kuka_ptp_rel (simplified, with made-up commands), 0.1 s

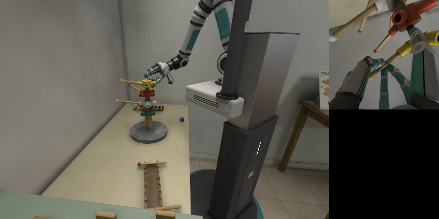R joints -7 16 139 102 59 -160, 473 263 353, 28 88 -38, -1 40 92, 6, tips 0 -11 146, 89 -29 145, 6 9 145, -6 9 146, -89 -29 145. Torso joints 700. Base. Camera -415 747 576, 75 -52 -41, -57 -82 0

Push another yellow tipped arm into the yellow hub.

PTP_REL {A1 0.23, A2 0.12, A3 -0.31, A4 -0.33, A5 0.06, A6 0.25}
GRIP(20.6)
